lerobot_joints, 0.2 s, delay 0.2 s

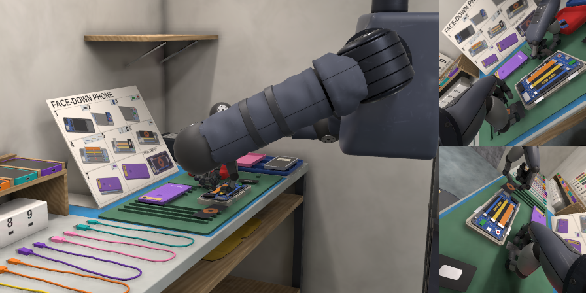R joints 26 42 -23 88 81 -83 -66, 500 -267 850, 0 0 -100, 15 99 0, 6, tips 17 32 105, 18 64 106, 6 44 72, -10 40 64, -21 39 57. L joints 63 10 -93 110 23 -91 87, 429 -87 894, 4 -1 -100, -98 22 -4, 4, tips 17 -33 106, 18 -61 108, 7 -43 74, -10 -40 66, -22 -39 59. Torso joints 730. Base. Camera 55 1215 1291, 27 -94 -20, -96 -27 0
{"right_j1.pos": 26.3, "right_j2.pos": 42.2, "right_j3.pos": -23.3, "right_j4.pos": 87.7, "right_j5.pos": 80.8, "right_j6.pos": -82.6, "right_j7.pos": -65.7, "right_grip.pos": 7, "right_thumb_x.pos": 17.5, "right_thumb_y.pos": 32.4, "right_thumb_z.pos": 105.0, "right_index_x.pos": 17.9, "right_index_y.pos": 63.6, "right_index_z.pos": 106.0, "right_middle_x.pos": 6.4, "right_middle_y.pos": 43.6, "right_middle_z.pos": 71.8, "right_ring_x.pos": -10.0, "right_ring_y.pos": 40.2, "right_ring_z.pos": 64.0, "right_little_x.pos": -21.0, "right_little_y.pos": 39.4, "right_little_z.pos": 57.3, "left_j1.pos": 63.0, "left_j2.pos": 9.7, "left_j3.pos": -92.7, "left_j4.pos": 110.2, "left_j5.pos": 23.5, "left_j6.pos": -90.5, "left_j7.pos": 87.0, "left_grip.pos": 4, "left_thumb_x.pos": 17.2, "left_thumb_y.pos": -33.0, "left_thumb_z.pos": 106.1, "left_index_x.pos": 18.0, "left_index_y.pos": -60.5, "left_index_z.pos": 107.9, "left_middle_x.pos": 6.6, "left_middle_y.pos": -43.1, "left_middle_z.pos": 74.2, "left_ring_x.pos": -9.9, "left_ring_y.pos": -39.9, "left_ring_z.pos": 66.0, "left_little_x.pos": -21.6, "left_little_y.pos": -39.0, "left_little_z.pos": 59.3, "t1.pos": 730.0, "forward.pos": 0.0, "left.pos": 0.0, "turn_left.pos": 0.0}

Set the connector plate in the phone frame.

{"right_j1.pos": 26.5, "right_j2.pos": 42.5, "right_j3.pos": -23.2, "right_j4.pos": 88.3, "right_j5.pos": 80.9, "right_j6.pos": -83.0, "right_j7.pos": -65.2, "right_grip.pos": 3, "right_thumb_x.pos": 17.5, "right_thumb_y.pos": 34.5, "right_thumb_z.pos": 104.8, "right_index_x.pos": 17.7, "right_index_y.pos": 60.6, "right_index_z.pos": 105.4, "right_middle_x.pos": 6.4, "right_middle_y.pos": 43.6, "right_middle_z.pos": 67.1, "right_ring_x.pos": -10.0, "right_ring_y.pos": 40.1, "right_ring_z.pos": 60.2, "right_little_x.pos": -20.8, "right_little_y.pos": 39.5, "right_little_z.pos": 53.8, "left_j1.pos": 63.1, "left_j2.pos": 9.7, "left_j3.pos": -92.7, "left_j4.pos": 110.3, "left_j5.pos": 23.5, "left_j6.pos": -90.6, "left_j7.pos": 87.0, "left_grip.pos": 4, "left_thumb_x.pos": 17.2, "left_thumb_y.pos": -32.7, "left_thumb_z.pos": 106.2, "left_index_x.pos": 17.8, "left_index_y.pos": -60.2, "left_index_z.pos": 107.9, "left_middle_x.pos": 6.6, "left_middle_y.pos": -43.2, "left_middle_z.pos": 74.4, "left_ring_x.pos": -9.9, "left_ring_y.pos": -40.0, "left_ring_z.pos": 65.6, "left_little_x.pos": -21.3, "left_little_y.pos": -39.1, "left_little_z.pos": 58.7, "t1.pos": 729.9, "forward.pos": -0.1, "left.pos": 0.0, "turn_left.pos": 0.0}
